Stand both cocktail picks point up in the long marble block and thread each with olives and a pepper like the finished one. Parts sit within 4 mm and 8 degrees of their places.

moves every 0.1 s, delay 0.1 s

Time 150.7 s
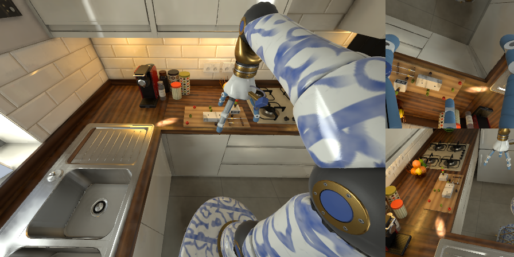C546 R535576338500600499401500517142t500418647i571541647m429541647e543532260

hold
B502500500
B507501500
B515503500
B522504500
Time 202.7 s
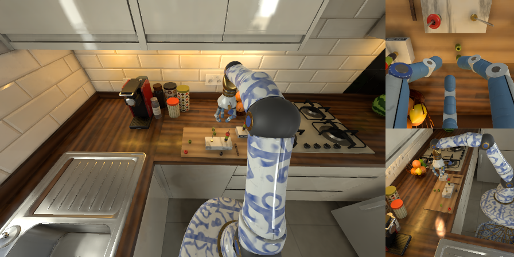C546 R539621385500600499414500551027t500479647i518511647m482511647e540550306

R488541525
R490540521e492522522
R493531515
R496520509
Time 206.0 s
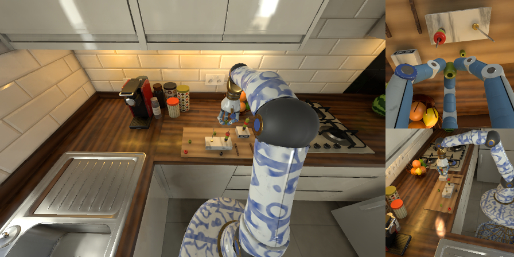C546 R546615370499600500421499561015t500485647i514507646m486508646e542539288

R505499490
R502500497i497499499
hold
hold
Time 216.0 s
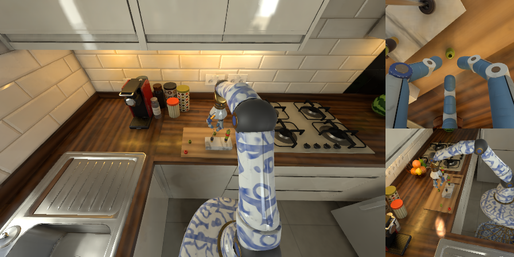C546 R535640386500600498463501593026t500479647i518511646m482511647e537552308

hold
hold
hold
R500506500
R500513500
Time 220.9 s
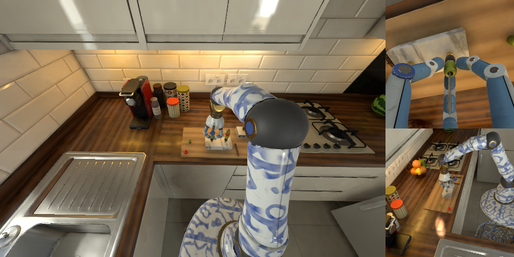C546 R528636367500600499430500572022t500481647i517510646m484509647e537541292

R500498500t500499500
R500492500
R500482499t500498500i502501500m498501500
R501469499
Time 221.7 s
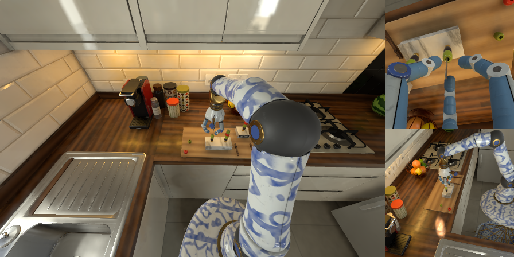C546 R522625365500600499430500572029t500478647i520512647m480511647e536539287

R459521486
R460523485
R460522485
R461521486
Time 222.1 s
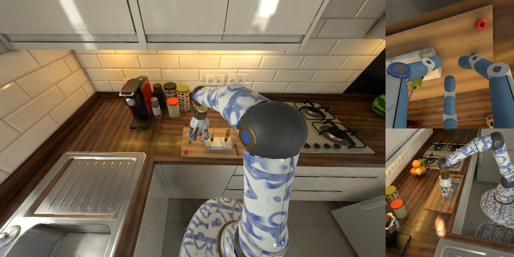C546 R506633359500600499430501572029t500478647i520512647m480511647e532540288

R466518488
R476512491
R486508494500500501500
R494503498
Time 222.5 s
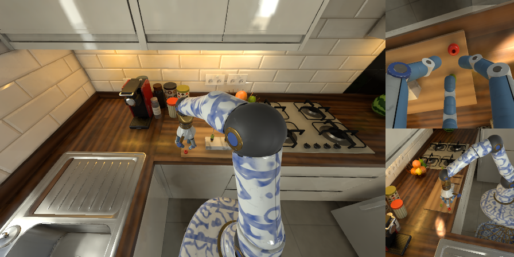C546 R492641353501600499430501572029t500478647i520512647m480511647e527541289

hold
R500500500
hold
R500501500
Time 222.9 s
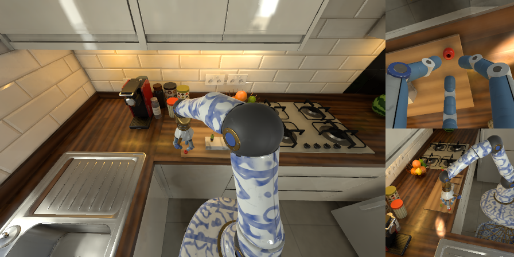C546 R490642353500600499430500572029t500478647i520512647m480511647e526542290

R501506499
R501513499
R501519499e493504505
R501522499
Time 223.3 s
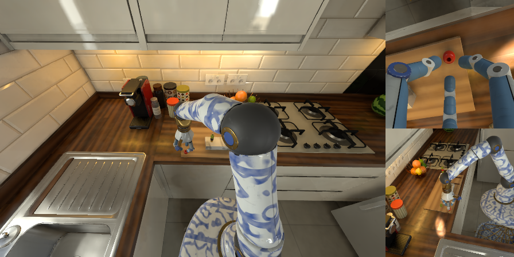C546 R490647352500600499430501572029t500478647i520512647m480511647e524543291

R500519499
R501513500t500504500i497498500m504498500
R500507500t500505500i496497500m505497500
R500502500t500505500
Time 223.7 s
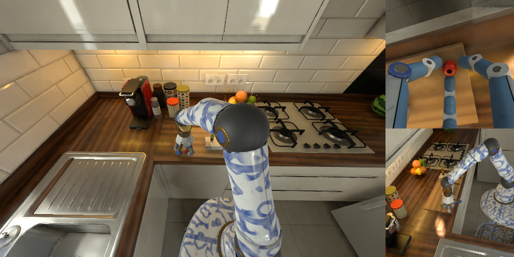C546 R491653352500600499430501572026t500479647i519511647m482511647e523544293

Rt500505500i496497500m505497500
Rt500505500i495498500m505497500
Rt500501499i498499499m502499499
R500501500t500503498i495498497m505497497
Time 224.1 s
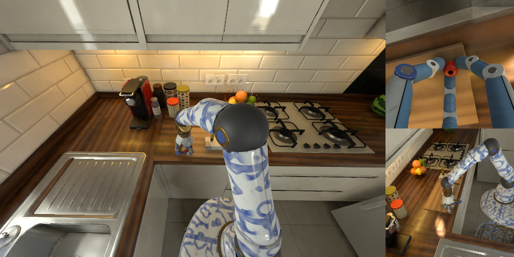C546 R491653352500600499430500572019t500483647i516509648m485509648e523544293

R500499500
R500492500i496498498
R502482500
R508471502
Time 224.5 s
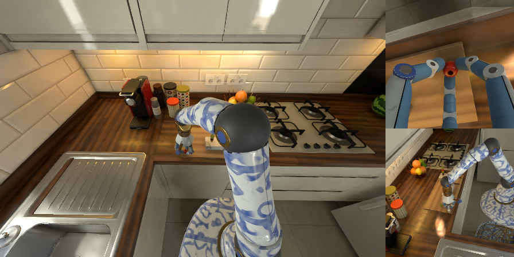C546 R491651352500600499430500572018t500483647i515509646m485509647e523544293

R515463505
R522460508
R527460509
R529461510
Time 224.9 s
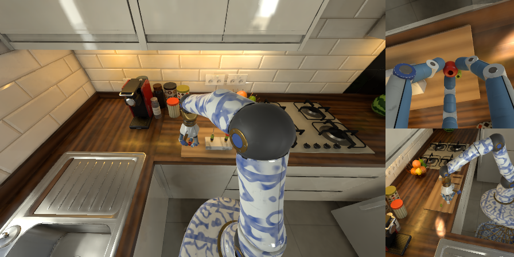C546 R498635355499600499430500572018t500483647i515509646m485509647e528540287

R531463511
R535467513
R538472514
R540479515
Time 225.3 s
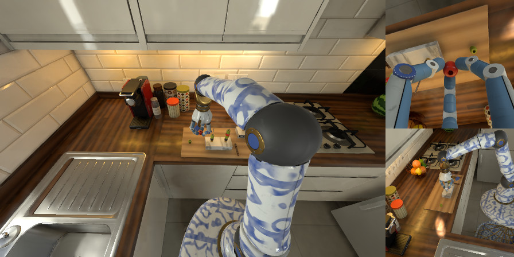C546 R513619360499600499430500572018t500483647i515509646m485509647e534538284

R537486514
R528494510
R517498506500500499500
R507499503
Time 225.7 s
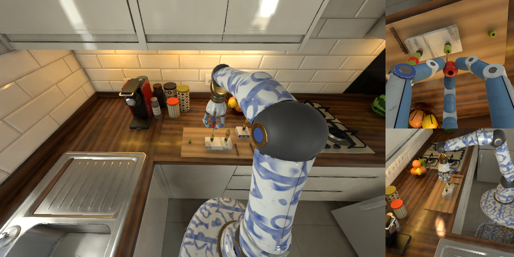C546 R527614366499600499430500572018t500483647i515509646m485509647e537538286

R502500501
hold
hold
R500504500
R500509501
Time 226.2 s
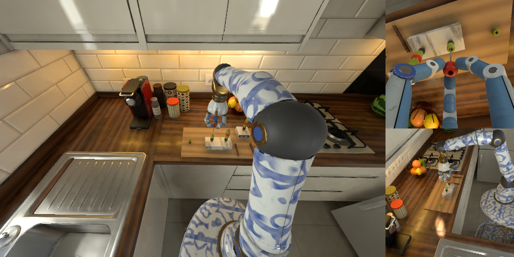C546 R528614366500600499430500572018t500483647i515509646m485509647e538539287

R500513501
R500516501
R500523500
R500528500i497497499
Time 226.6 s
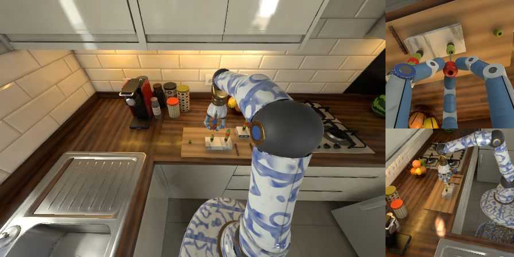C546 R528621367500600499430501572018t500483647i515509646m485509647e537539288

R500524500
R500517500i498498499m503498499
R500509500t500501500i499500500m501499500
R500503500t500499500i500501500m499500500
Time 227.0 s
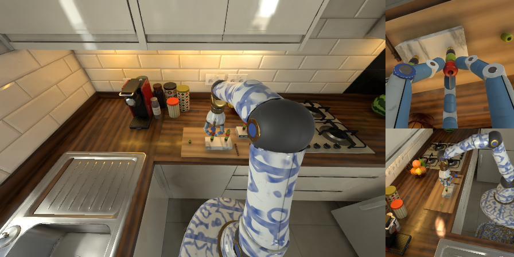C546 R528630366500600499430501572018t500483647i516508647m486509647e537540290

Rt500498500i501501500m499501500
Rt500498500m498501500
Rt500497500i502502500m498501500
Rt500496500i503502500m497502500
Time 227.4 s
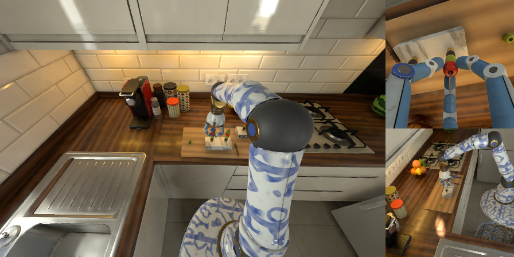C546 R528631366500600499430501572022t500481647i517509647m484509647e537540291

Rm497502500
hold
R500499500
R500493500
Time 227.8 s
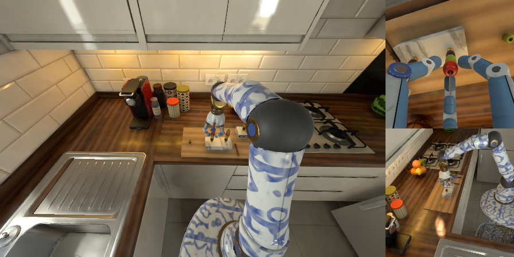C546 R528631366500600499430501572029t500478647i520511647m481511647e537540290

R500485500t500501500i499499500m501499500
R499473500
R495464500
R479471502
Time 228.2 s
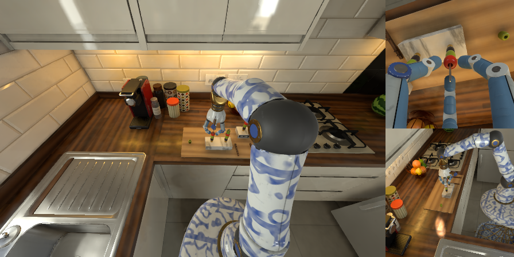C546 R528624367500600499430500572028t500478647i519511647m481511647e537539289

R464486505
R458505506
R460520505
R465530505
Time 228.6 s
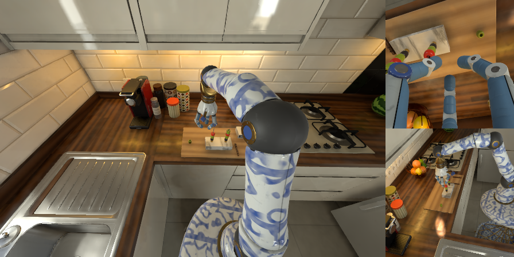C546 R514618368500600499430501572027t500478647i519510647m482511647e534541290

R470536504
R474538503
R478536503
R485528502
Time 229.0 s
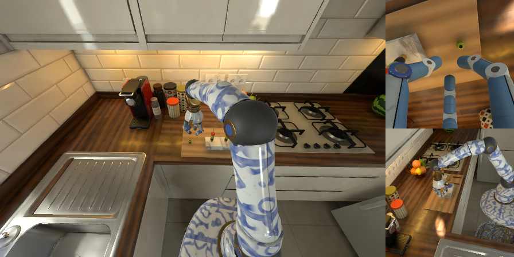C546 R501633370500600499430501572027t500479647i519510647m482511647e528545297

R492517501
R497507500
R499502500
hold
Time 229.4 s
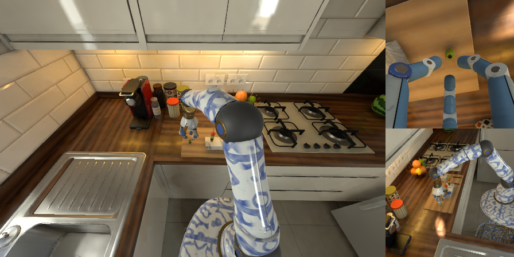C546 R496641370500600499430501572027t500479647i519510647m482511647e525548301

hold
hold
hold
R500505500e496501500
R501512500
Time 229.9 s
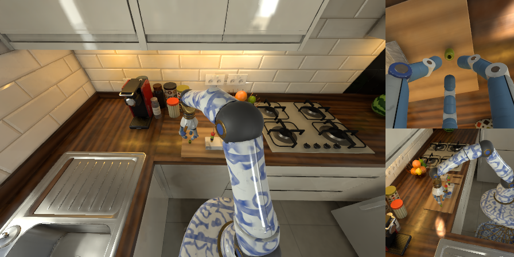C546 R496642370500600499430501572027t500479647i519510647m482511647e525548301

R500519500
R500522499
R500520499
R500514500t500503500i497499500m503498500
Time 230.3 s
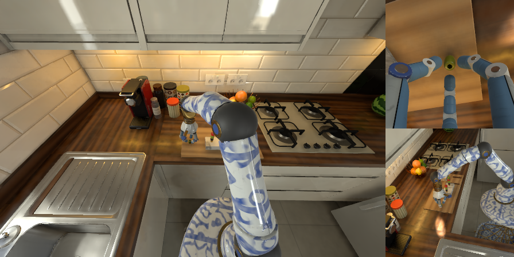C546 R496651370500600499430501572027t500479647i519510647m482511647e523551303

R500508500t500505500i495497500m505497500
R500504500t500506500i495497500m505497500
Rt500506500i495497500m506497500
Rt500506500i495497500m506497500
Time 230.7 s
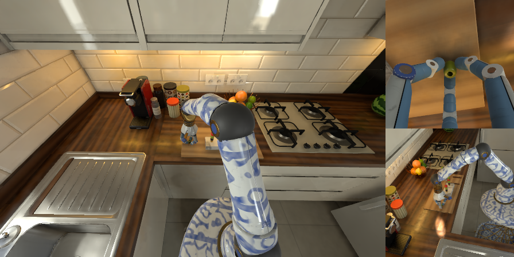C546 R496654370500600499430501572017t500483647i515508647m486508647e523551304

Rt500502499i497498498m503498498
Rt500503497i494497496m505497496
R500499500t500503497
R500491500
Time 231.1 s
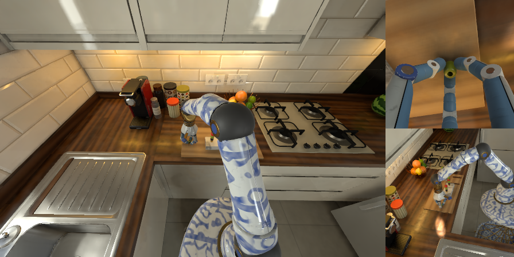C546 R496653370500600499430501572015t500485647i514508647m487507647e523551304

R502481500t500503499i496498498
R508470498
R515460497
R522455497
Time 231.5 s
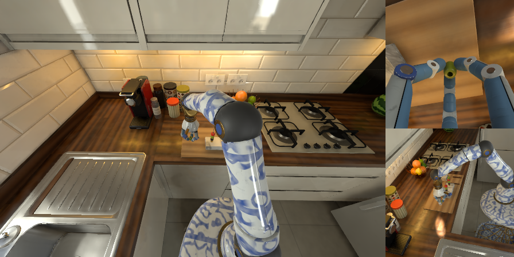C546 R498643370500600499430501572015t500485646i514508646m487507646e525549301

R527454497
R531456496
R534459495
R539466495
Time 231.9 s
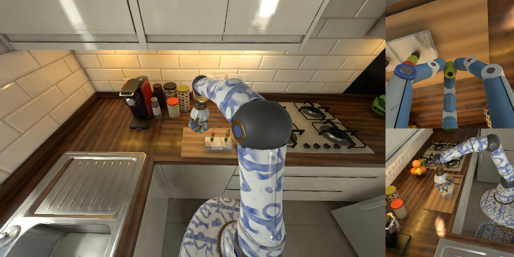C546 R511623368500600500430500572015t500485646i514508646m487507646e531542293

R541475494
R533486495
R522494497
R511499499
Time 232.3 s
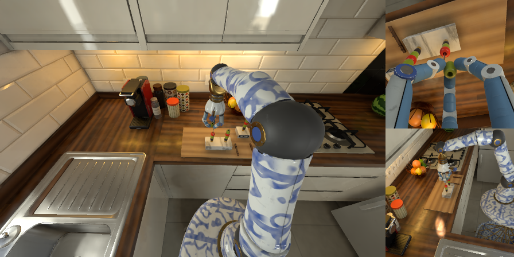C546 R526614366499600499430500571015t500485646i514508646m487507646e537539287

R504500500
Ri496497498m504499499
hold
R500501500
